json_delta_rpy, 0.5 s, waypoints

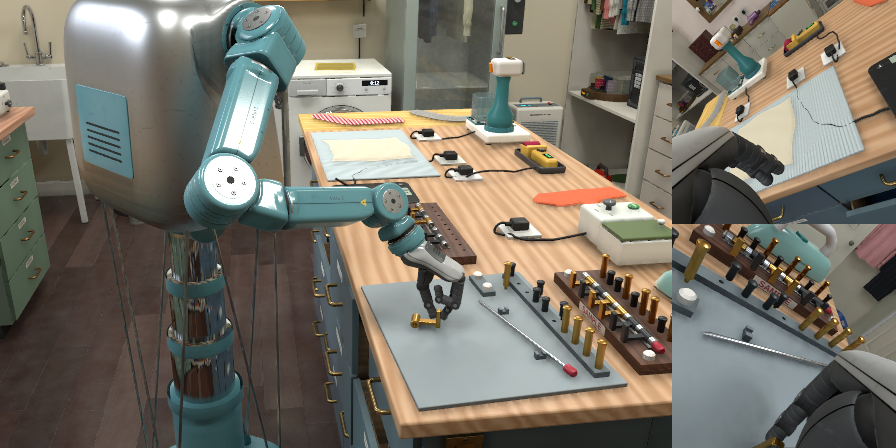R 136 -542 38, 0 0 -100, 44 -90 0, 0, tips 15 36 124, 17 53 125, 6 43 68. L 479 324 221, 0 0 -100, -97 26 0, 96, tips 15 12 123, 21 -106 124, 4 -106 125. Base. Camera -756 -1136 632, 67 64 -37, 69 -73 0

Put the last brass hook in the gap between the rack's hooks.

{"right": {"position": {"x": 7.8, "y": 6.4, "z": 45.7}, "rotation": {"roll": 0.0, "pitch": -0.1, "yaw": 5.0}, "thumb": {"thumb_x": 2.0, "thumb_y": 12.0, "thumb_z": -4.0}, "index": {"index_x": 1.5, "index_y": -12.3, "index_z": -5.0}, "middle": {"middle_x": 0.0, "middle_y": 0.0, "middle_z": -3.9}}, "left": {"position": {"x": 0.0, "y": 0.1, "z": 0.0}}, "base": {"forward": 0.1, "left": 0.1, "turn_left": 0.0}}
